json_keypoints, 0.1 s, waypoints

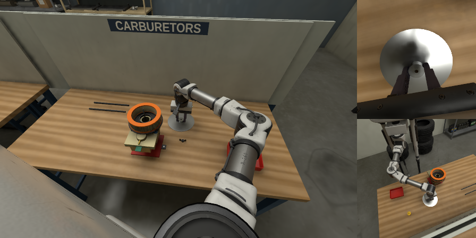R 770 273 16, 0 1 -100, -32 95 1, 31. Base. Head 26 47. Camera 242 35 639, 61 30 -73, 44 -90 0
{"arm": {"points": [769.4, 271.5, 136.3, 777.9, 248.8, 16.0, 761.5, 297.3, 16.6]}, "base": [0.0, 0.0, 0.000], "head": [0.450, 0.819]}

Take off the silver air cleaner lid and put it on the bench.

{"arm": {"points": [769.7, 272.0, 134.4, 780.4, 241.6, 14.2, 759.1, 304.3, 14.6]}, "base": [0.0, 0.3, 0.000], "head": [0.453, 0.819]}
